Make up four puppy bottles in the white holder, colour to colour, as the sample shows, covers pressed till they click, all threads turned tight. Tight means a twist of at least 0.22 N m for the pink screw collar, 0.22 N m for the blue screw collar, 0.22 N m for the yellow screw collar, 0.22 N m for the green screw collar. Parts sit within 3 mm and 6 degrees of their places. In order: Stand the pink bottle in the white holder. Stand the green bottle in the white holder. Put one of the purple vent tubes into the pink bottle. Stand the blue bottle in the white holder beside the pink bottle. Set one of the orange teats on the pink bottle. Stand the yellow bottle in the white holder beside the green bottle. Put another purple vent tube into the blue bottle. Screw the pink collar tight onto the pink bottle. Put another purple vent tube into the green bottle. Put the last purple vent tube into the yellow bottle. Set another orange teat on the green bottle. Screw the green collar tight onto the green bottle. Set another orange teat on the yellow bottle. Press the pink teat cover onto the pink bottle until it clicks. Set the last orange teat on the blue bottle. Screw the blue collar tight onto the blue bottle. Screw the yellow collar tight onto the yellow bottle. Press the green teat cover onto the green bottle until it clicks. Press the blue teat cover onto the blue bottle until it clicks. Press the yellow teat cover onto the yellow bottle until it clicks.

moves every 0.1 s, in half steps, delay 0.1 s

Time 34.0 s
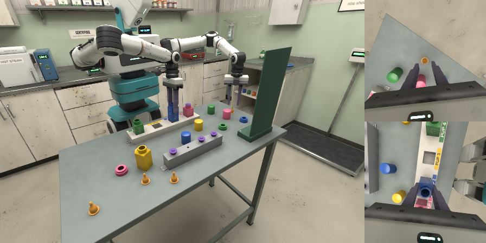C529 R483600458497599487445509583043e435510414 L574608492500600500597500475042e546521559

R498508494520500495500
R498510494516500497500
R498506496510500500500
hold
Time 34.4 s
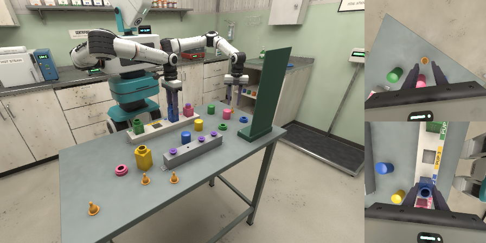C529 R483602457500600499445501583043e430514407 L574608492500600500597500475042e546521560

hold
hold
R500510500 L498514502
R500520500 L498530502
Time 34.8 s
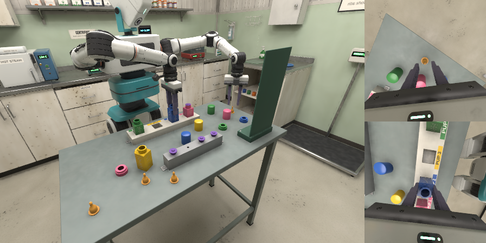C529 R483602456500600500445500583043e430514407 L574608492500600500597499475042e546521559

R500524500500504500500 L500542502
R500524500500506500500 L500544500
R500518500500508500500 L498540500
R500508500502510500500 L500532500e502518498
